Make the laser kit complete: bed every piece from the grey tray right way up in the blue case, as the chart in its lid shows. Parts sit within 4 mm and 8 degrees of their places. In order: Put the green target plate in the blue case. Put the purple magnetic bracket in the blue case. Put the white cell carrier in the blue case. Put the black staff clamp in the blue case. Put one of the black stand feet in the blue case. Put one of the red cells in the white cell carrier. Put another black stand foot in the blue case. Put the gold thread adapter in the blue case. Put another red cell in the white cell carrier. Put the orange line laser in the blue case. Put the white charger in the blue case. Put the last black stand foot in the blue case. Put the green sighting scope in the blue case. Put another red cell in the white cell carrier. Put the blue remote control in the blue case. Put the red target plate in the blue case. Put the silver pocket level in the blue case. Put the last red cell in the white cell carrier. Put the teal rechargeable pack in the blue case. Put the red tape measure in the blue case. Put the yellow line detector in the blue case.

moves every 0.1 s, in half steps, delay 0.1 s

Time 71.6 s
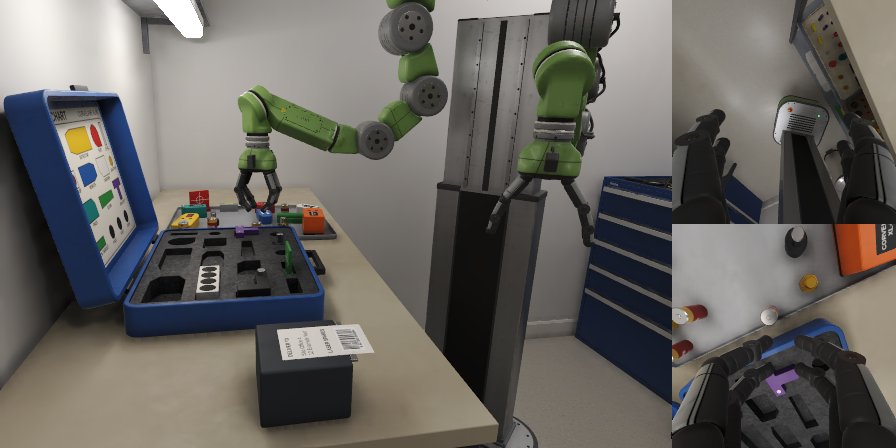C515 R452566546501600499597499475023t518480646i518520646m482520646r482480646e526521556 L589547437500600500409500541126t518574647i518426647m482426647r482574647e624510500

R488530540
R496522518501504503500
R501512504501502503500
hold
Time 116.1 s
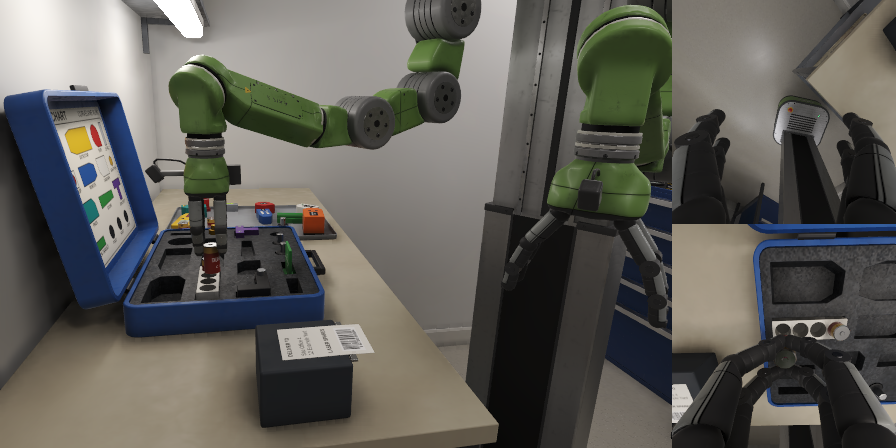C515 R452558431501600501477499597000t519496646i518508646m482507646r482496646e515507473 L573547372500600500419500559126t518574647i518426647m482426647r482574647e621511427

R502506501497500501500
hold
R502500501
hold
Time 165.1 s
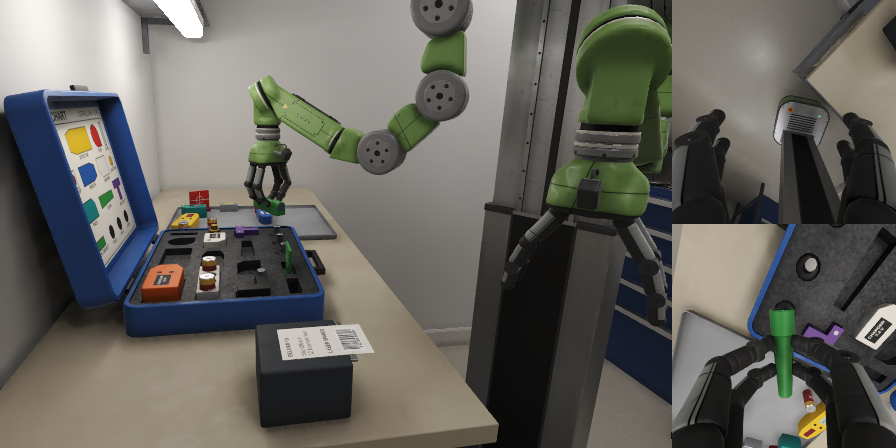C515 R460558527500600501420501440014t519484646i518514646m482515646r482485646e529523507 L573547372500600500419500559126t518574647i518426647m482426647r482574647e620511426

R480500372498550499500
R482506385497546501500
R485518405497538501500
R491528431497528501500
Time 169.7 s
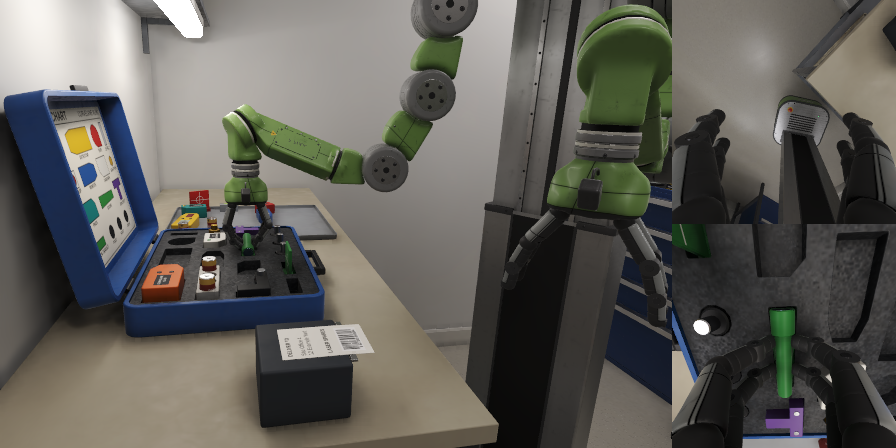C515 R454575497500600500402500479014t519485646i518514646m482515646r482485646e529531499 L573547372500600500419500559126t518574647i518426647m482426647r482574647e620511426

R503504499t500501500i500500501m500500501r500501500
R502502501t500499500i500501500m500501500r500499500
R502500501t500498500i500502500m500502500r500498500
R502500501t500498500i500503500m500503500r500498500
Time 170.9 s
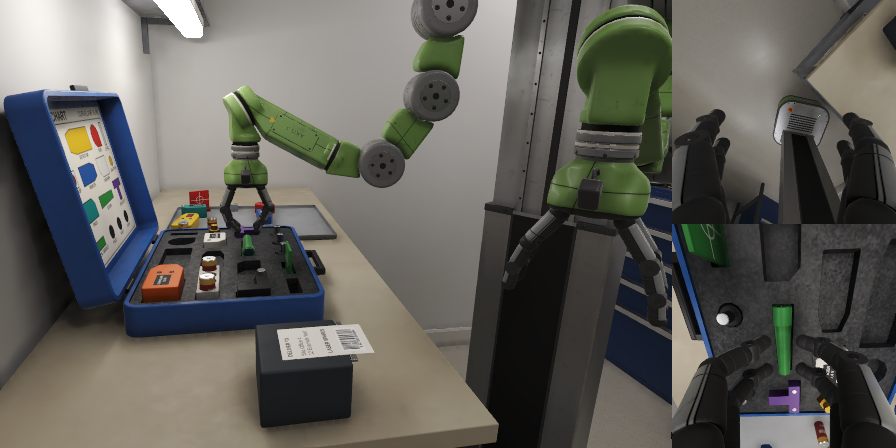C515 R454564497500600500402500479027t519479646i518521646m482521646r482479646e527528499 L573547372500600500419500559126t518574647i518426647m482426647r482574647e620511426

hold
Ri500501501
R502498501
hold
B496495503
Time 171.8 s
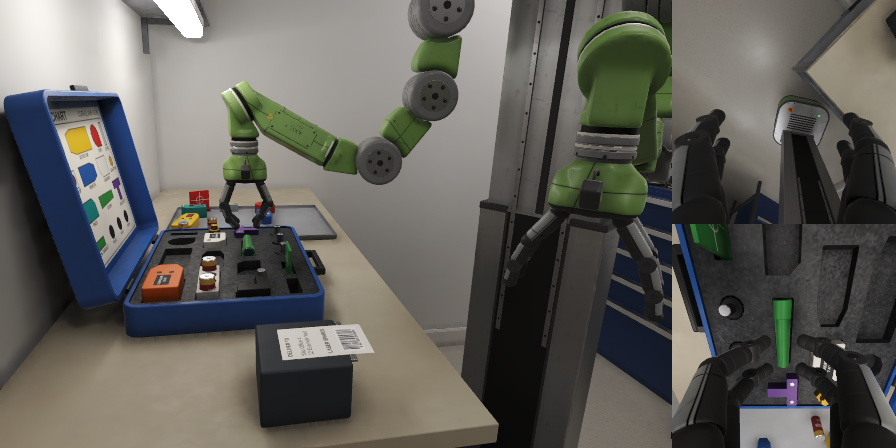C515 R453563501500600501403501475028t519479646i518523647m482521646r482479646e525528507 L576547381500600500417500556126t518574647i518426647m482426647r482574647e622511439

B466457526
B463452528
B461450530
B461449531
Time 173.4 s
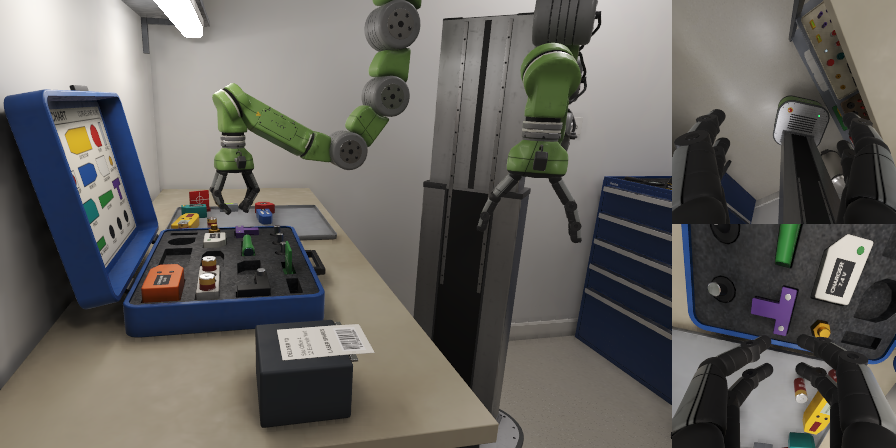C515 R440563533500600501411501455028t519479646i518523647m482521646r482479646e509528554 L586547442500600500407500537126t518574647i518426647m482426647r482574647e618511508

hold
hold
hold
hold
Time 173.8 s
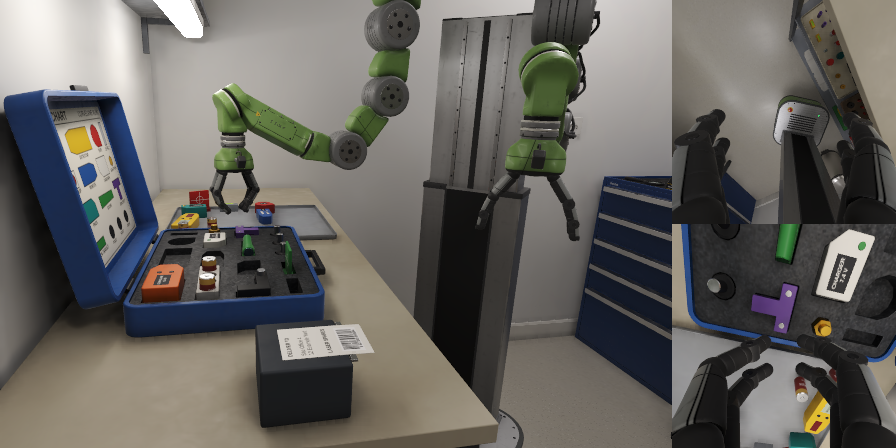C515 R440563534501600500411501455028t519479646i518523647m482521646r482479646e509528554 L586547443500600500407500537126t518574647i518426647m482426647r482574647e618511508

hold
R497494508500502500500t500503501i500496500m500497501r500503501
R487490519500506500500t500502500i500495499m500497500r500503500
R469492540500510500500t500506499i500489497m500491498r500509498
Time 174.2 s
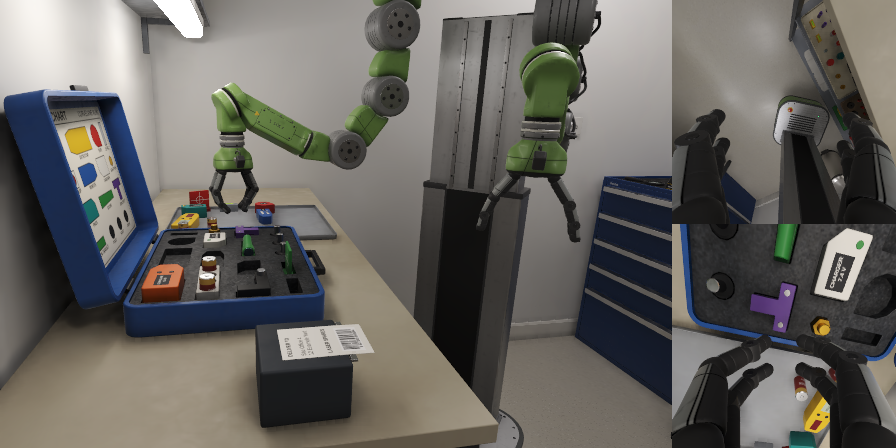C515 R438562536501600501410501457024t519480647i518520647m482520647r482480647e508527554 L586547443500600500407500537126t518574647i518426647m482426647r482574647e618511508

R450498556500516500500t500501500i500498500m500499500r500501500
R434510570500520500500e453482517
R430520577499522502500i500504501e450482520
R440526568499520502500e460488522
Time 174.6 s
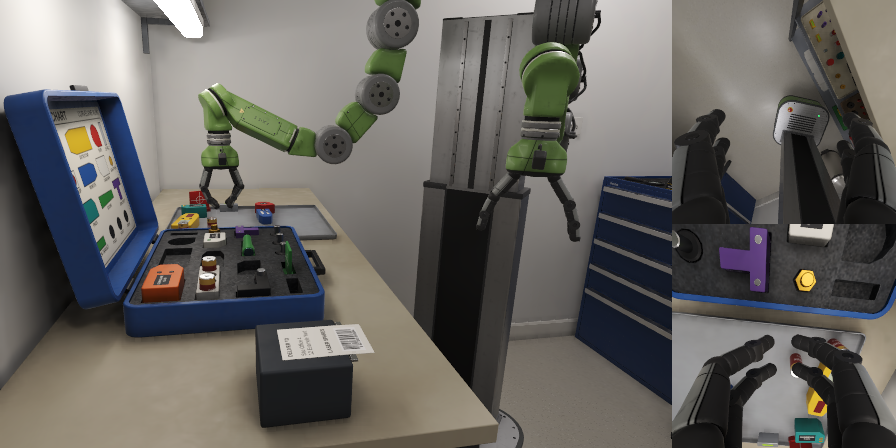C515 R425565550501600500405501470020t519482647i518517647m482518646r482482647e498523558 L586547443500600500407500537126t518574647i518426647m482426647r482574647e618511508

R456530550501516503500i500501500
R477524528501510503500
R493518512
hold
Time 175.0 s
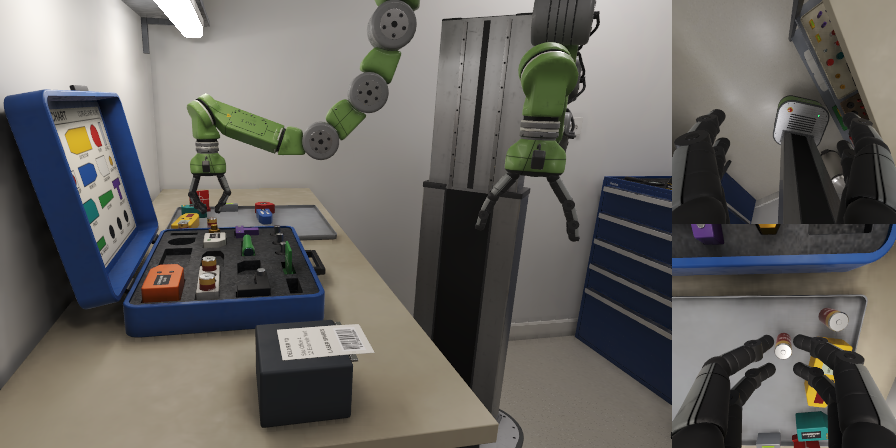C515 R418571557501600500402501478021t519482647i518519646m482518646r482482647e493522560 L586547443500600500407500537126t518574647i518426647m482426647r482574647e618511508

R504502499
hold
hold
hold
R502502505
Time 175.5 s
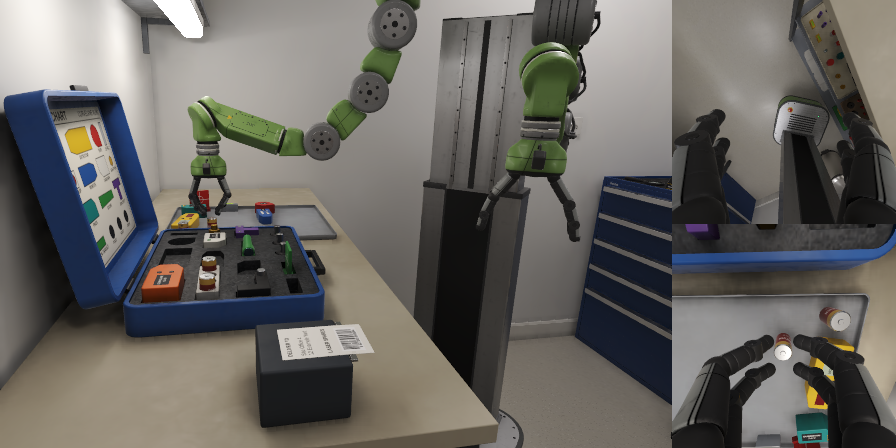C515 R418571557501600500403501478021t519482647i518519647m482518646r482482647e493523560 L586547443500600500407500537126t518574647i518426647m482426647r482574647e618511508

R504508508
R504518506
R502526505
R502524505
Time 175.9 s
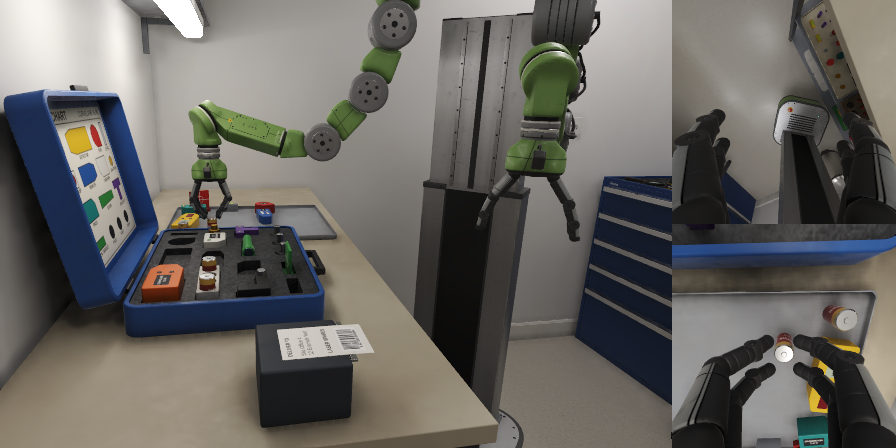C515 R418575559501600500402501478021t519482647i518518647m482518646r482482647e494524561 L586547443500600500407500537126t518574647i518426647m482426647r482574647e618511508

R504518501
hold
R502500501
hold
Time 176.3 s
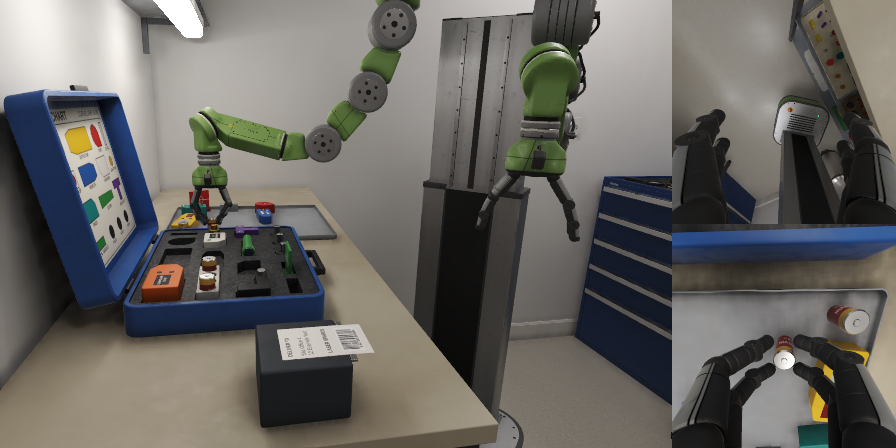C515 R418578559501600500403501478021t519482647i518518647m482518646r482482647e494524561 L586547443500600500407500537126t518574647i518426647m482426647r482574647e618511508

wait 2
Rt500505500i500495500m500495500r500505500
hold
Rt500505500i500495500m500495500r500505500
Rt500505500i500495500m500495500r500505500
Rt500505500i500495500m500495500r500505500
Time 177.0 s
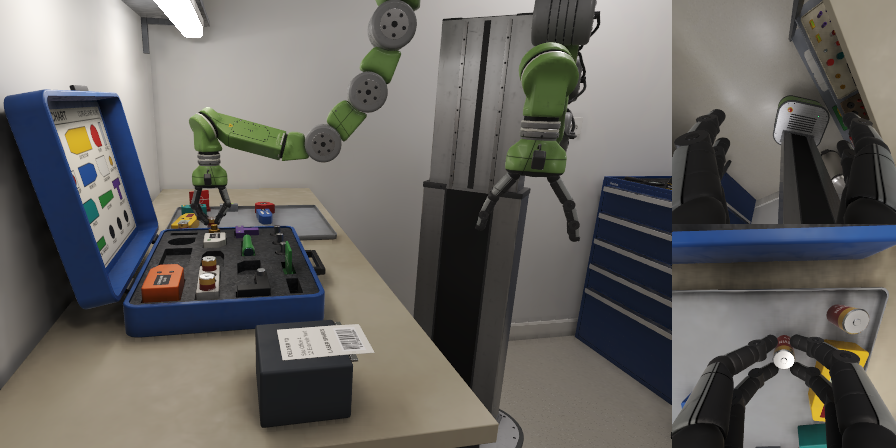C515 R418578559501600500403501478011t519487647i518514647m482514647r482486647e494524561 L586547443500600500407500537126t518574647i518426647m482426647r482574647e618511508

Rt500505500i500495500m500495500r500505500
Rt500505500i500495500m500495500r500505500
Rt500505500i500495500m500495500r500506500
Rt500501499i500499499m500499499r500502499
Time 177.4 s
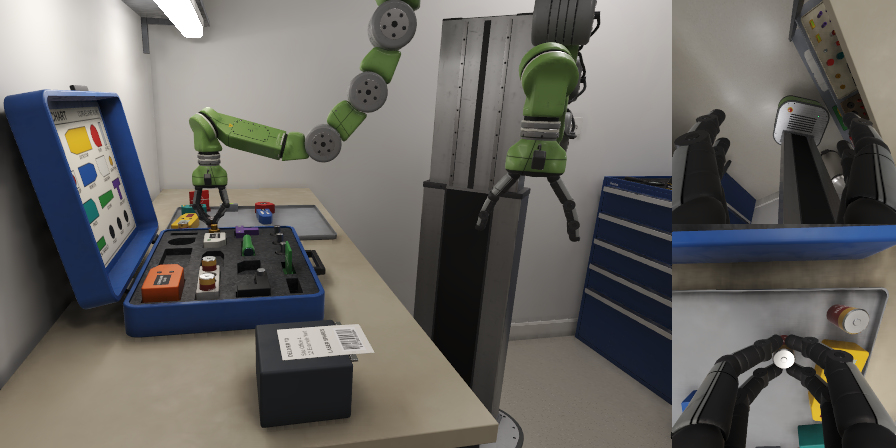C515 R418578559501600500403501478000t519493647i518508647m482509647r482491647e494524561 L586547443500600500407500537126t518574647i518426647m482426647r482574647e618511508

Rt500505498i500493497m500493497r500507497
R503494499t500508497i500488495m500489495r500511495
R503482499
R503464499t499507497m500490496
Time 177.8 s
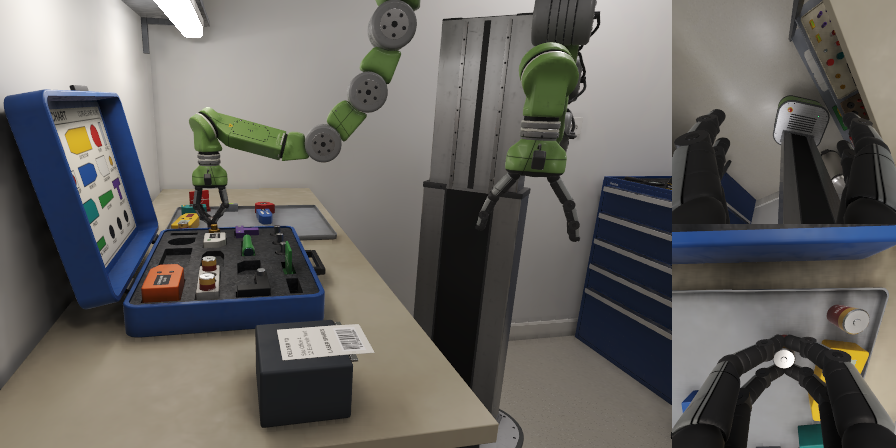C515 R418577559501600500403501478000t519495647i518507646m482506646r482494646e494524561 L586547443500600500407500537126t518574647i518426647m482426647r482574647e618511508

R503444497i500489495r500510495
R507430486500494500500t499508496i500488495m500489495r500511495
R512422466500486500500t500509496i500487494m500488495r500512495
R518426438500476500500t500509495i500486493m500486494r500513494
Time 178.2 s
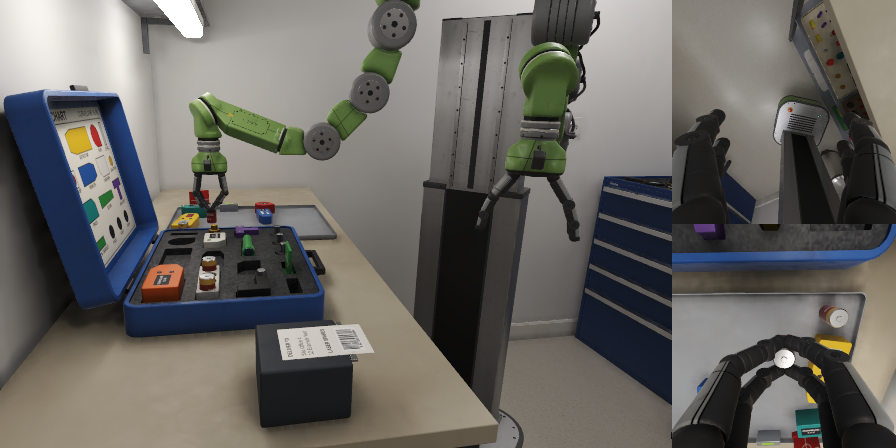C515 R419565556500600500403500475000t519495647i518506647m482506646r482494646e493521559 L586547443500600500407500537126t518574647i518426647m482426647r482574647e618511508

R526440411501464498500
R530456394501456498500
R534472383499452497500
R537482375499450497500
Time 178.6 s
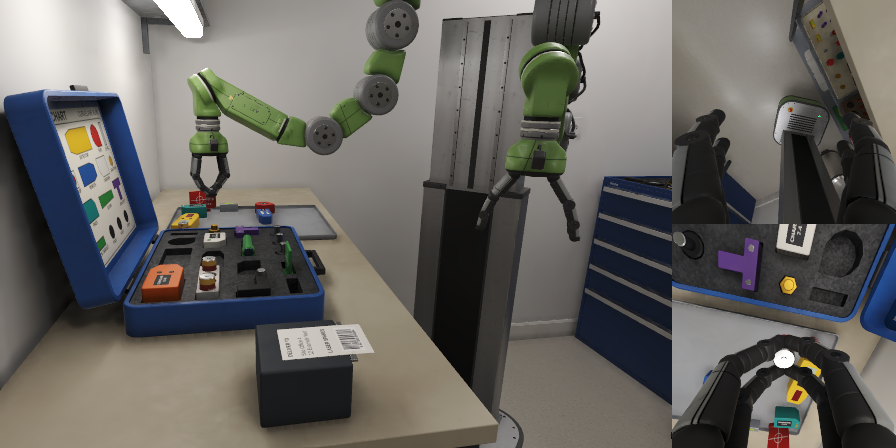C515 R424553536500600501414500449000t519495646i518506646m482506646r482494646e495517551 L586547443500600500407500537126t518574647i518426647m482426647r482574647e618511508

R537488375500448500500
R535490374498448499500
R535492374498450499500
R537492375498450499500
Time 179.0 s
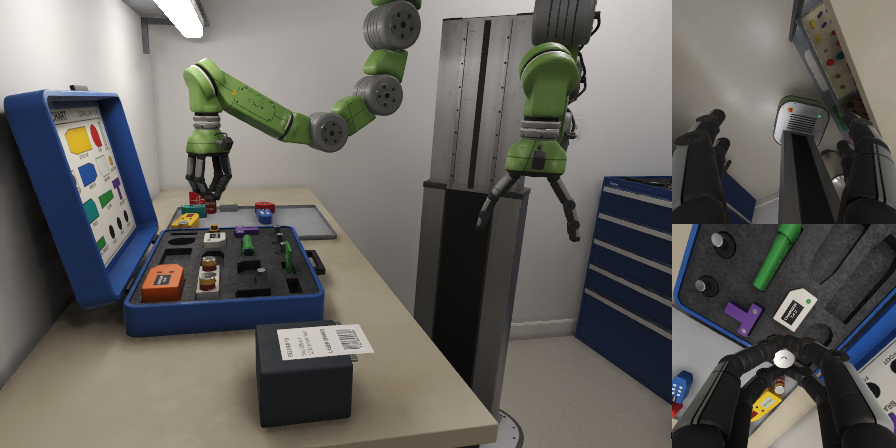C515 R431551508500600501440501420000t519495646i518506646m482506646r482494646e495515539 L586547443500600500407500537126t518574647i518426647m482426647r482574647e618511508

R537492375498448499500
R535490374497448501500
R535492374497450501500
R537494375498450499500
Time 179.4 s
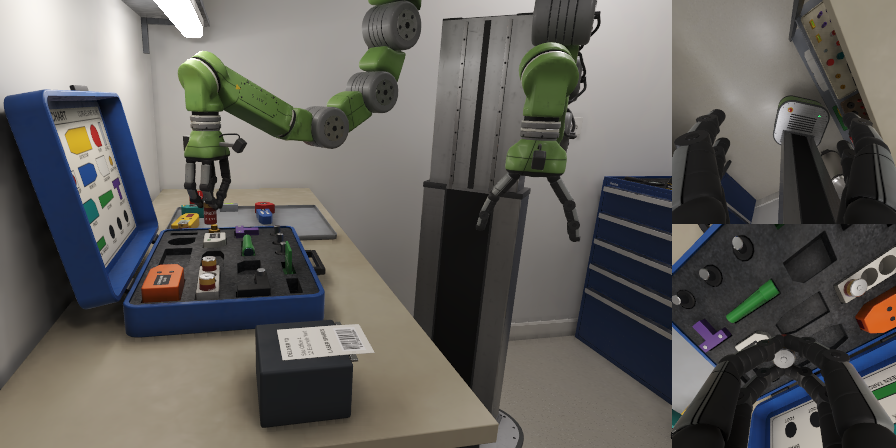C515 R439550480500600501476501403000t519495646i518506646m482506646r482494646e495510525 L586547443500600500407500537126t518574647i518426647m482426647r482574647e618511508

R535494379498450499500
R532502388497454501500
R525514407497462501500
R519526435496472501500
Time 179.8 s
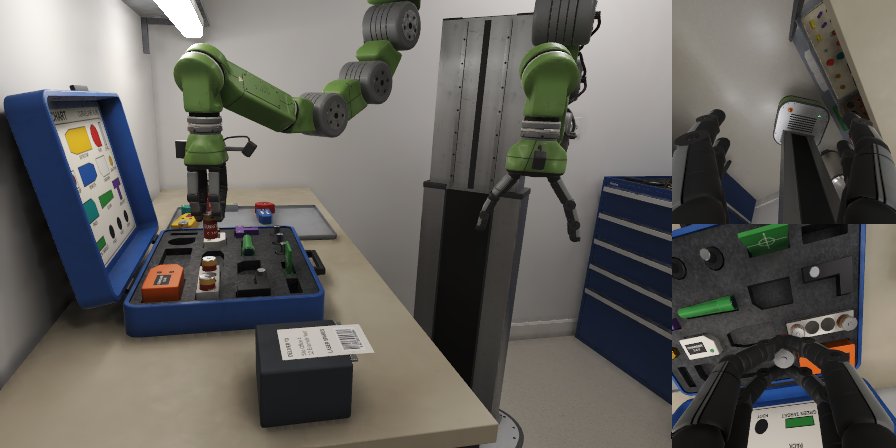C515 R446551454500600502512502401000t519495646i518506646m482506646r482494646e494501510 L586547443500600500407500537126t518574647i518426647m482426647r482574647e619511508

R512534462496482501500
R506534483
R499526496497498501500
R499516502
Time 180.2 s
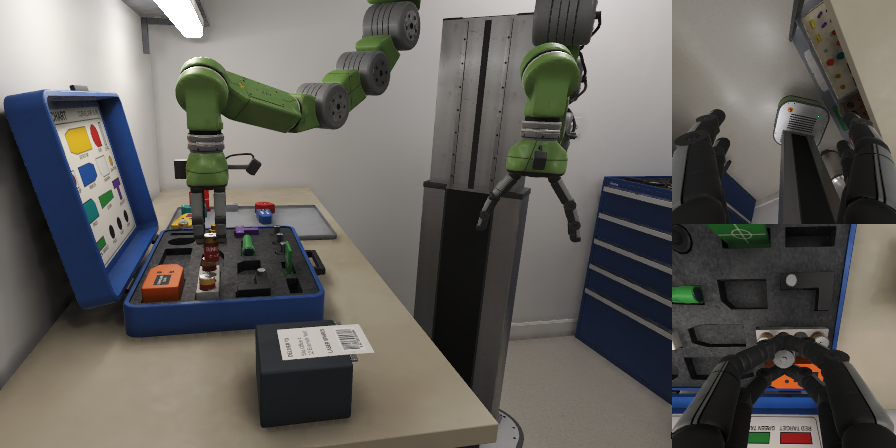C515 R448558446500600501523501403000t519495646i518506646m482506646r482494646e494500507 L586547443500600500407500537126t518574647i518426647m482426647r482574647e619511508

hold
R501500504
hold
hold
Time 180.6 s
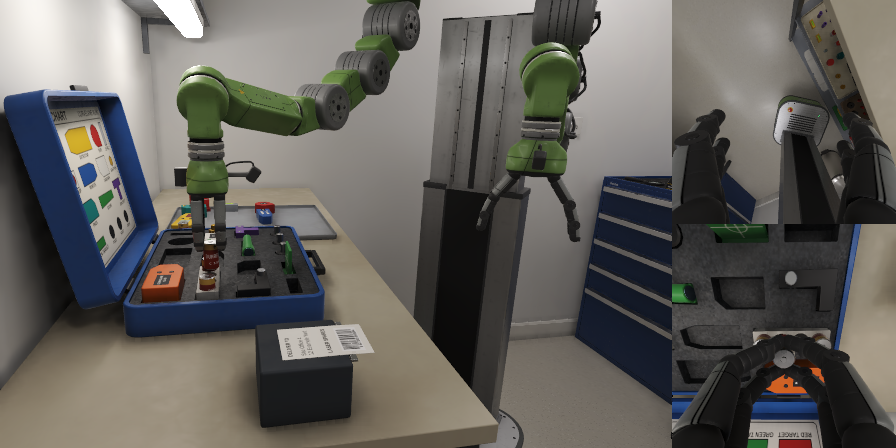C515 R448560446500600501523501403000t519495646i518506646m482506646r482494646e494500507 L586547443500600500407500537126t518574647i518426647m482426647r482574647e619511508

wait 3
R501498504
hold
R501496503
hold
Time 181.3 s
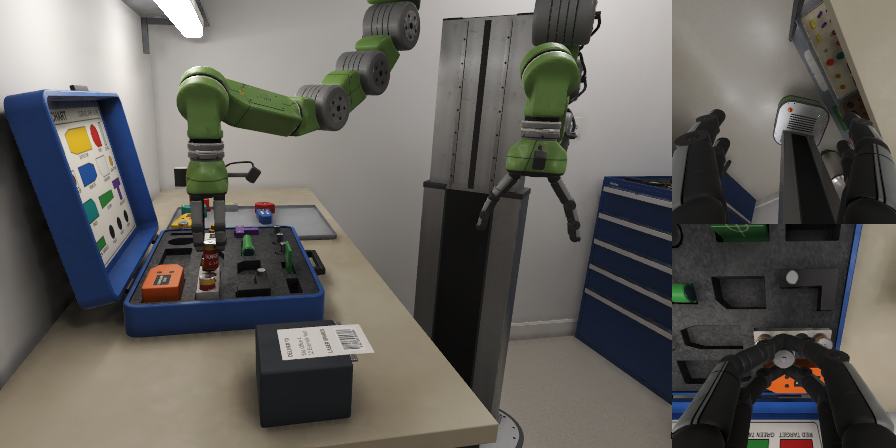C515 R448560446500600501523501403000t519495646i518506646m482506646r482494646e494500508 L586547443500600500407500537126t518574647i518426647m482426647r482574647e618511508

hold
R497502501
R493506502
R495508502
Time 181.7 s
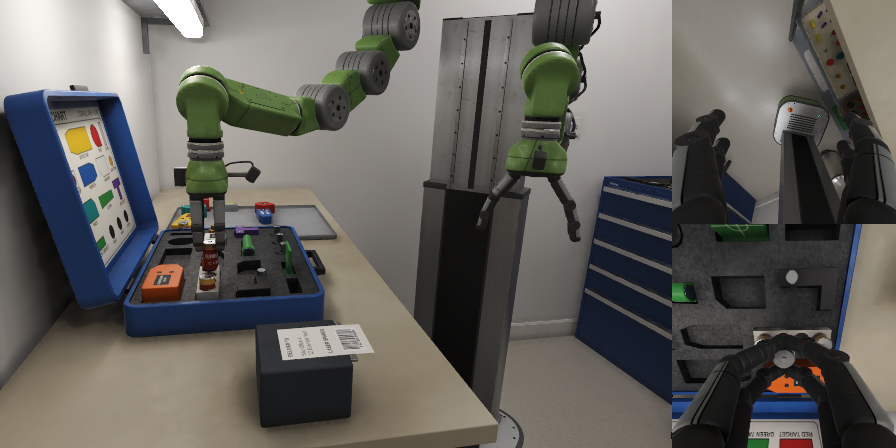C515 R447560446500600501523501403000t519495646i518506646m482506646r482494646e494500507 L586547443500600500407500537126t518574647i518426647m482426647r482574647e618511508

R499508504
R501504503
hold
R504500501
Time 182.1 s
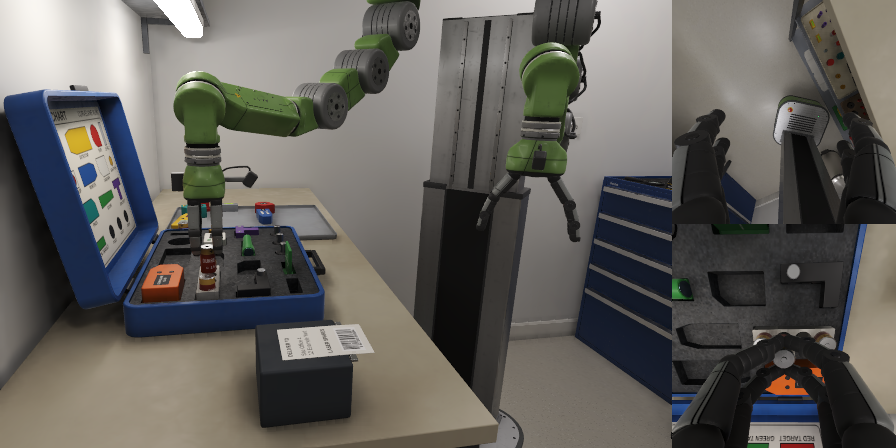C515 R446562446500600501523501403000t519495646i518506646m482506646r482494646e494500507 L586547443500600500407500537126t518574647i518426647m482426647r482574647e619511508

hold
R501498503
hold
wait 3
R501500503
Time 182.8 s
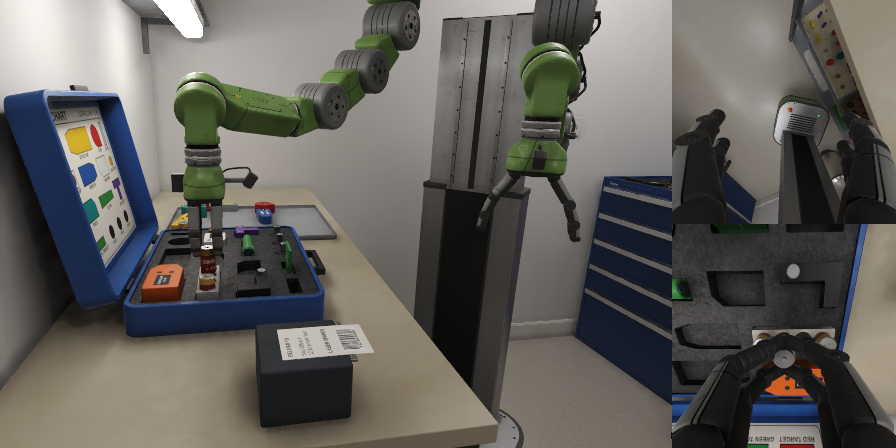C515 R446562446500600501523501403000t519495646i518506646m482506646r482494646e494500507 L586547443500600500407500537126t518574647i518426647m482426647r482574647e619511508

R501504503
R501508503
R501508503
R501508503
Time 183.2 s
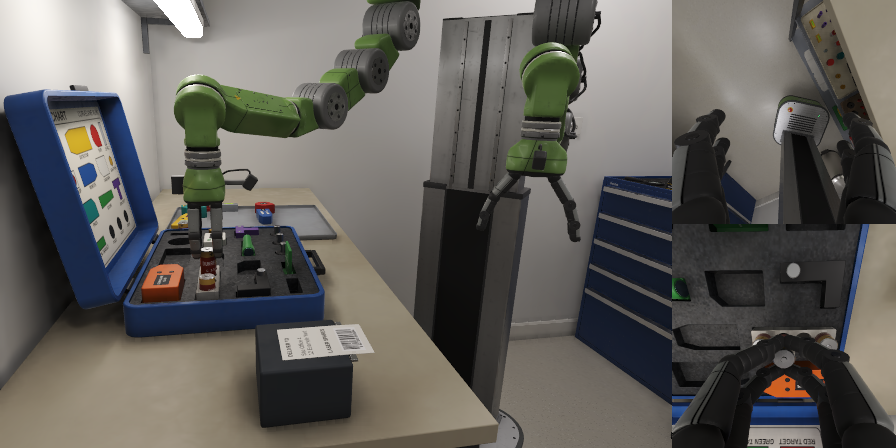C515 R446564446500600501523501403000t519495646i518506646m482506646r482494646e493500507 L586547443500600500407500537126t518574647i518426647m482426647r482574647e619511508

R503510503
R503510503
R503508503
R501508503
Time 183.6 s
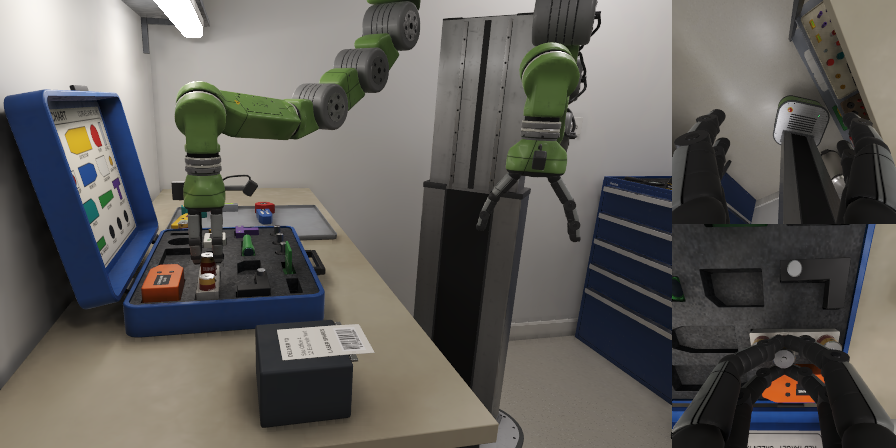C515 R446566446500600501523501403000t519495646i518506646m482506646r482494646e494500507 L586547443500600500407500537126t518574647i518426647m482426647r482574647e619511508

R501510503
R501508503
R501508503
R502508501
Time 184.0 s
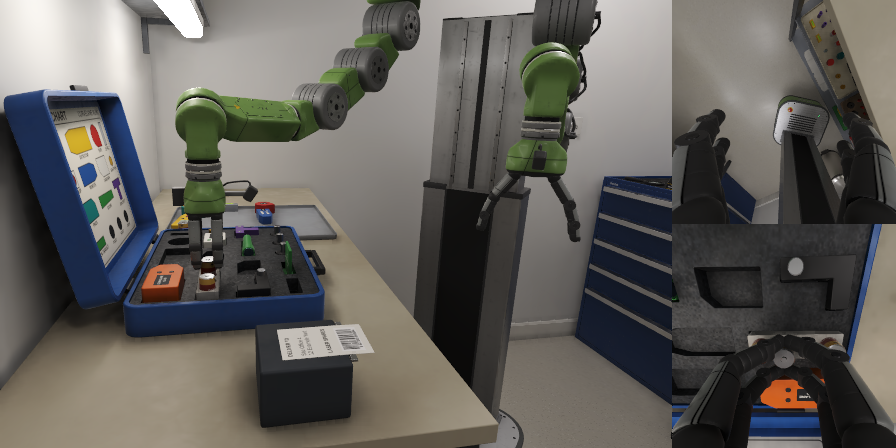C515 R446569446500600501523501403000t519495646i518506646m482506646r482494646e493500507 L586547443500600500407500537126t518574647i518426647m482426647r482574647e619511508

R502506501
hold
hold
R503500503i500487494m500487494
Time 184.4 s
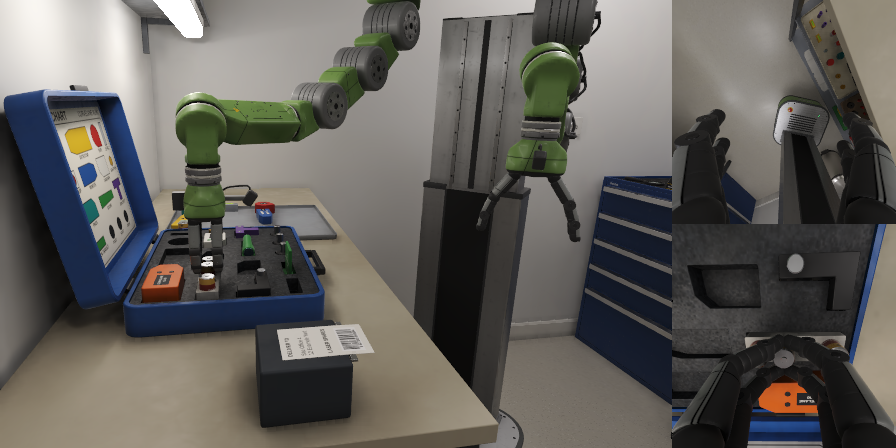C515 R446570446500600501523501403000t519495646i518506646m482506646r482494646e493500507 L586547443500600500407500537126t518574647i518426647m482426647r482574647e619511508

R503502503t500504497i500493496m500493496r500507496
R501500503t500495500i500503499m500504499r500497499
R501498503t500489500i500511500m500511500r500489500
R503494503t500489501i500511501m500511501r500489501
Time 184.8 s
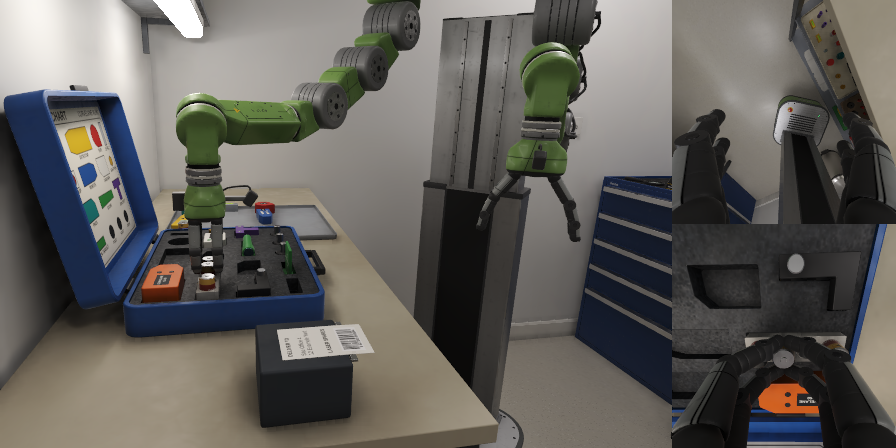C515 R446570446500600501523501403002t519490646i518509645m482509645r482492646e493500507 L586547443500600500407500537126t518574647i518426647m482426647r482574647e619511508

R503492503i500510501m500509501r500490501
R501484503i500504501r500496501
R501474504r500498500
R498464512500504500500
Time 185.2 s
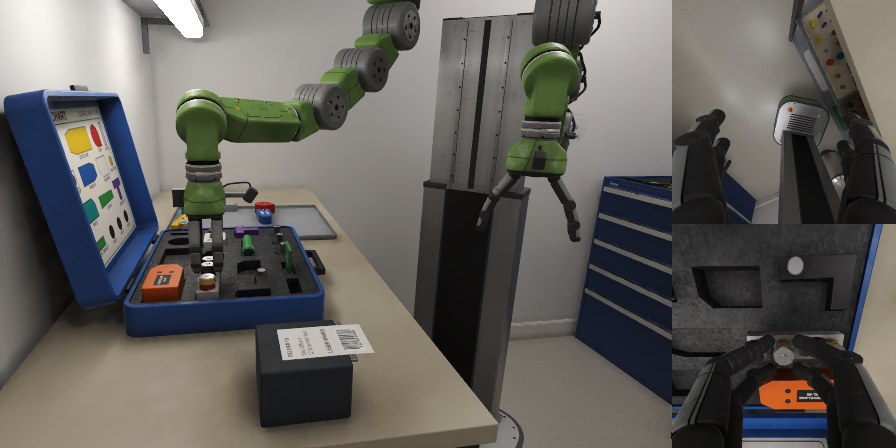C515 R446567446500600501523501403019t519483647i518518647m482517647r482483647e494500507 L586547443500600500407500537126t518574647i518426647m482426647r482574647e619511508

R493456525500508500500
R484456550500512500500
R479466577500518500500
R472482602500526500500
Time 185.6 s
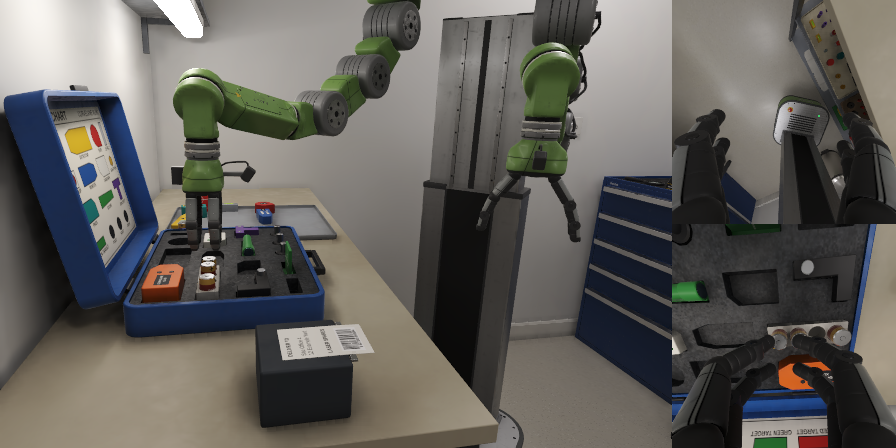C515 R443558456499600500514500401019t519483647i518518647m482518647r482482647e494506514 L586547443500600500407500537126t518574647i518426647m482426647r482574647e619511508

R468494618503532499500
R469502627503534499500
R472504630503534499500
R476506632503534499500
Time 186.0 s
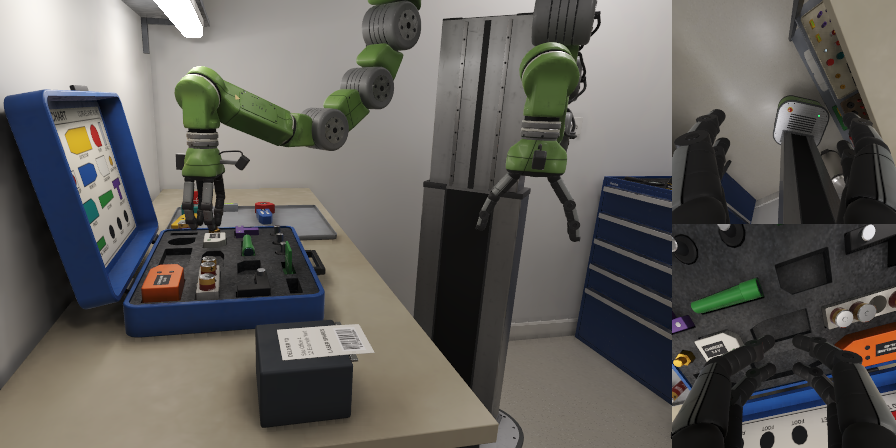C515 R436558483499600500489500401019t519483647i518518647m482518647r482482647e495515530 L586547443500600500407500537126t518574647i518426647m482426647r482574647e618511508

R480506631503534499500
R487506631503534499500
R491506633503534499500
R497506633503534499500
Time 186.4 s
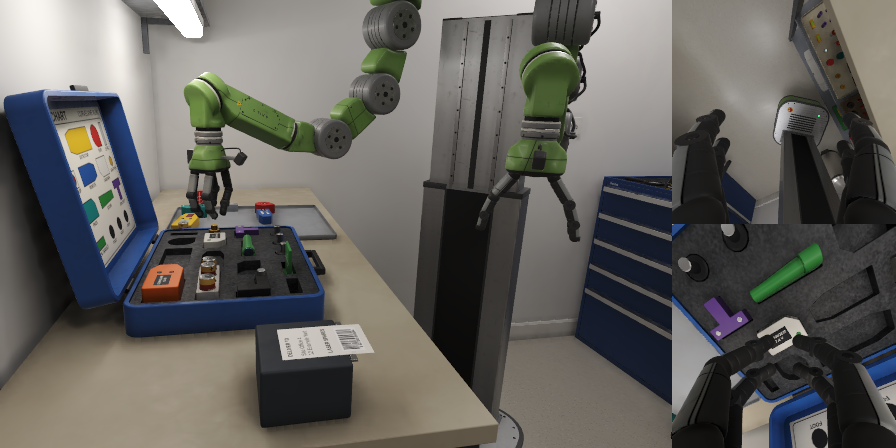C515 R432559512500600500464500407019t519483647i518518647m482518647r482482647e499520544 L586547443500600500407500537126t518574647i518426647m482426647r482574647e618511508

R501506632503536499500
R504508631503536499500
R508510631502534501500
R512514632502536501500e527508544
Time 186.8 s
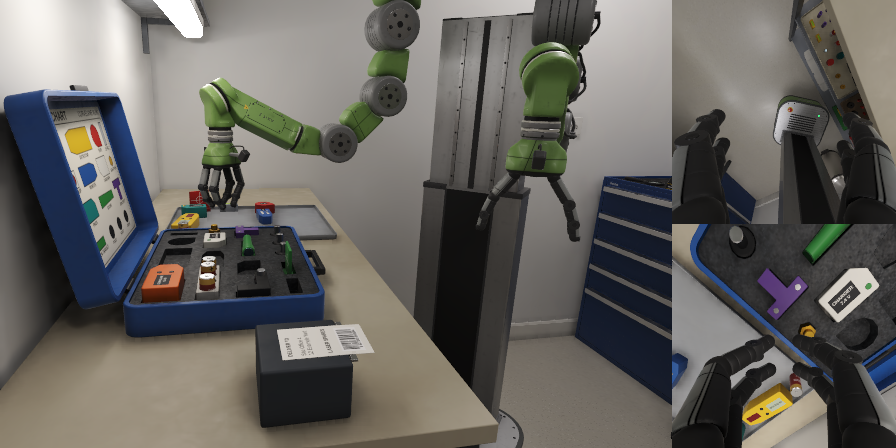C515 R433561540500600500441500419019t519483647i518518647m482518647r482482647e504524555 L586547443500600500407500537126t518574647i518426647m482426647r482574647e618511508

R516516631503536499500e524506539
R522518629503536499500e524510534
R528522629503536499500e525514532
R530522628503538499500e521512529
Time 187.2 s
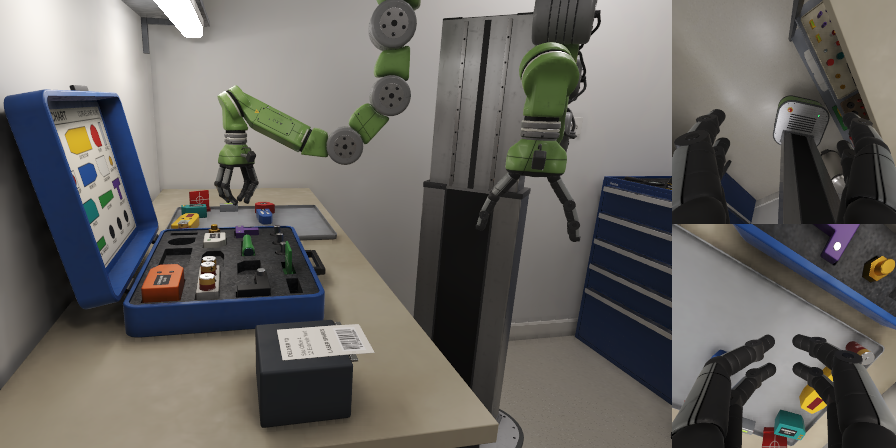C515 R437565568500600500421500438019t519483647i518518647m482518647r482482647e510526564 L586547443500600500407500537126t518574647i518426647m482426647r482574647e618511508

R533524627503538499500e521508529
R536524619502536501500
R537528609502534501500
R531530586503528499500
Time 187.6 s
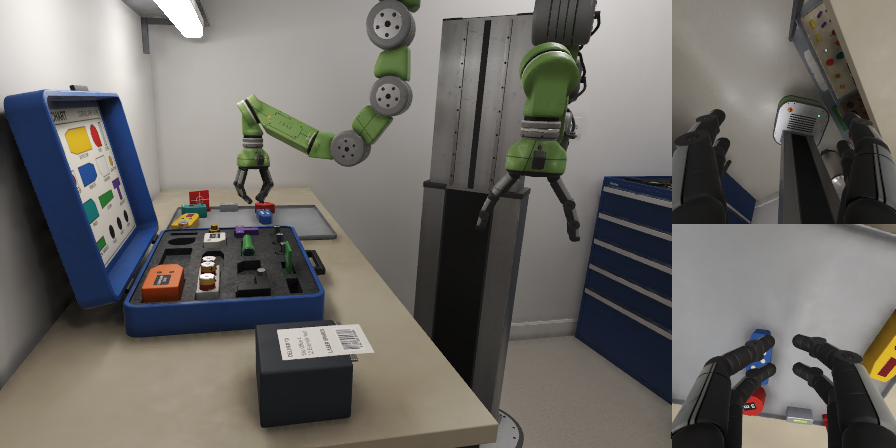C515 R444571594500600500408500462019t519483647i518518647m482518647r482482647e514528569 L586547443500600500407500537126t518574647i518426647m482426647r482574647e618511508

R523530559503520499500
R513524534502512501500
R505518515
R503510503
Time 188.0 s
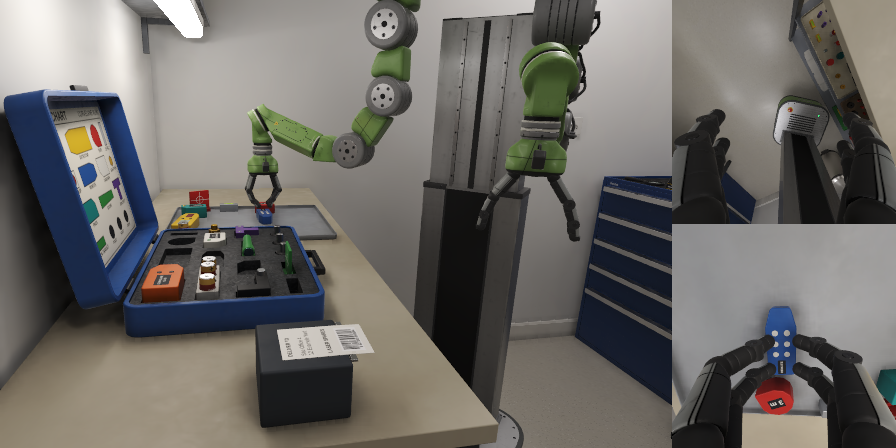C515 R447576603500600500404500471019t519483647i518518647m482518647r482482647e515529571 L586547443500600500407500537126t518574647i518426647m482426647r482574647e618511508

hold
hold
hold
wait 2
R503500499
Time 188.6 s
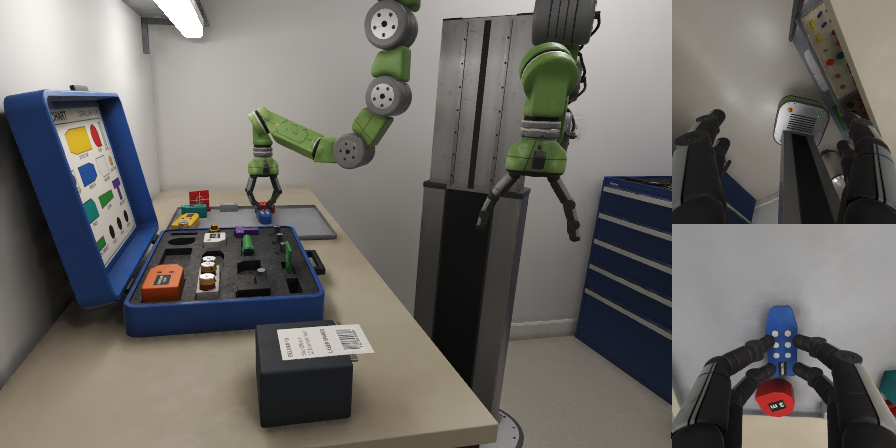C515 R447577603500600501404500471019t519483647i518518647m482518647r482482647e516530571 L586547443500600500407500537126t518574647i518426647m482426647r482574647e618511508

hold
R503498499
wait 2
R502500501t500497500i500502500m500502500r500498500
R502504501t500492500i500508500m500508500r500492500
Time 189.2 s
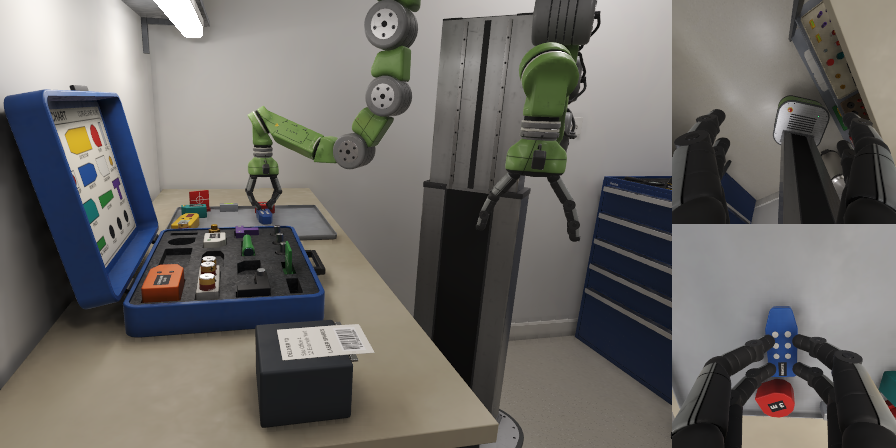C515 R447577602500600501404500471019t519483647i518518647m482518647r482482647e516530571 L586547443500600500407500537126t518574647i518426647m482426647r482574647e618511508

R504512501500502500500t500487500i500513500m500513500r500487500
R506520500t500487500i500514500m500514500r500486500
R506524500
R504524501r500495500
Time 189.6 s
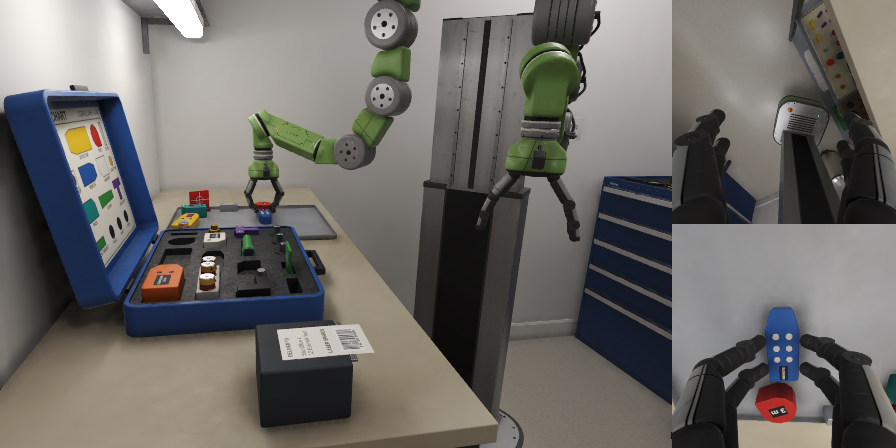C515 R448580602501600500404501472045t519469647i518530647m482530647r482470647e517530571 L586547443500600500407500537126t518574647i518426647m482426647r482574647e618511508

R502516501
hold
hold
hold
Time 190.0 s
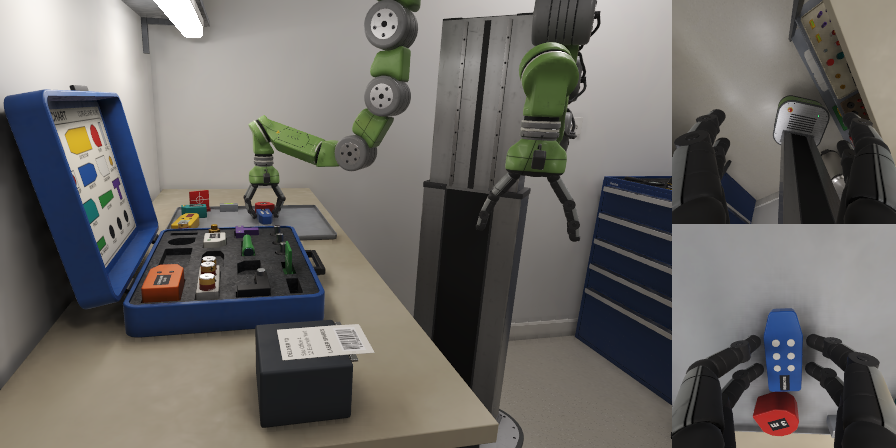C515 R448583603501600501404501472051t519467647i518533647m482534647r482467647e517531570 L586547443500600500407500537126t518574647i518426647m482426647r482574647e618511508

Rt500505500i500494500m500495500r500505500
hold
Rt500506500m500495500r500505500
Rt500506500i500494500m500495500r500505500
Rt500506500i500494500m500495500r500505500
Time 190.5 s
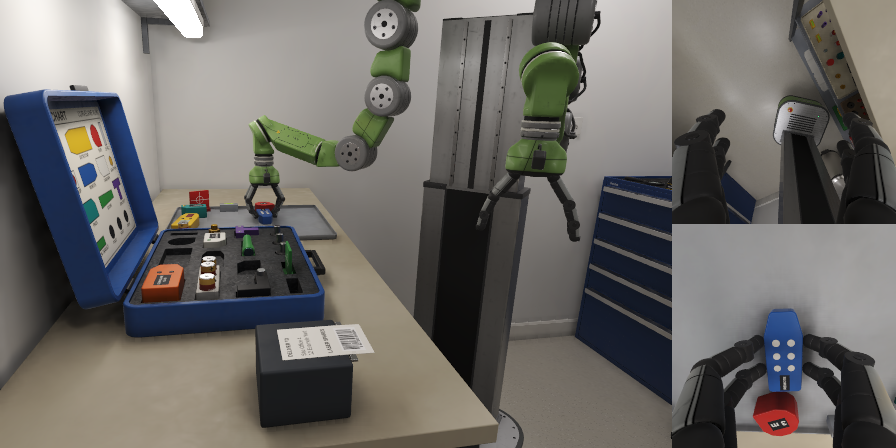C515 R448583603500600501404501472040t519472647i518528647m482529647r482471647e517531570 L586547443500600500407500537126t518574647i518426647m482426647r482574647e618511508

Rt500500499i500499500m500499500r500505500
Rt500507498i500490497m500492498r500508498
Rt500513496i500481494m500483495r500517495
Rt500519494i500474490m500475491r500524491
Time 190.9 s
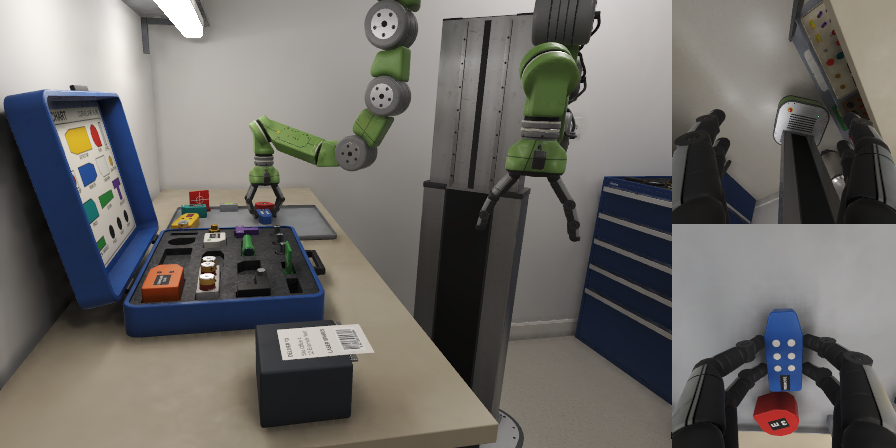C515 R448583603500600501404501472037t519474647i518527647m482527646r482474647e517531570 L586547443500600500407500537126t518574647i518426647m482426647r482574647e618511508

hold
R502492501i500475491
R502482501m500477492
R500468494500496500500
R495454483500486500500
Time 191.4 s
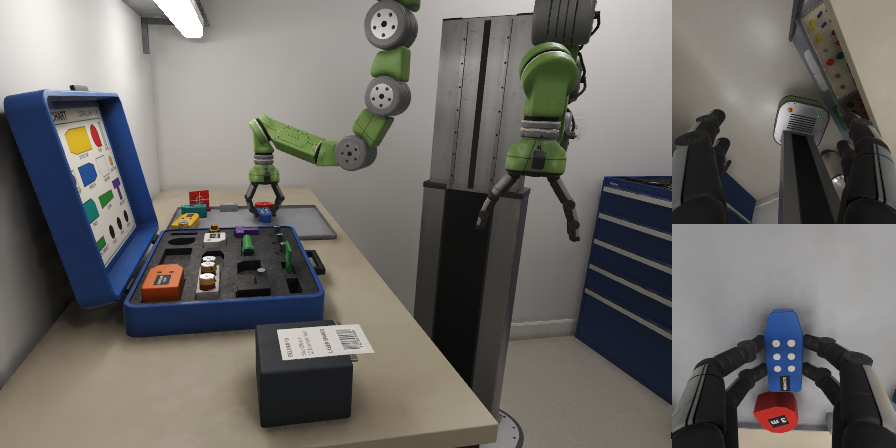C515 R448581602501600501404501472036t519474647i518526647m482527646r482474646e517530570 L586547443500600500407500537126t518574647i518426647m482426647r482574647e618511508

R488444462500470500500
R481446436500450500500
R474454414500434500500
R470464394499420497500
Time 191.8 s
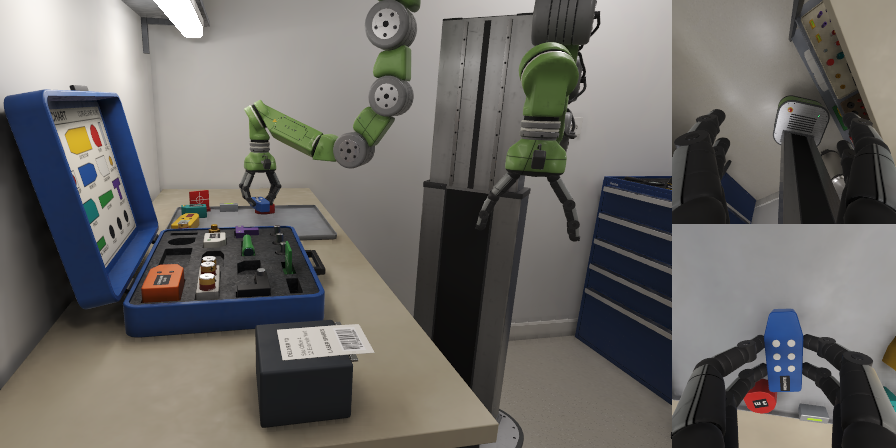C515 R444570592500600501416500445036t519474647i518526647m482527646r482474646e515528568 L586547443500600500407500537126t518574647i518426647m482426647r482574647e618511508

R471468381498410499500
R474470378498410499500
R477470375498410499500
R480472372497410501500
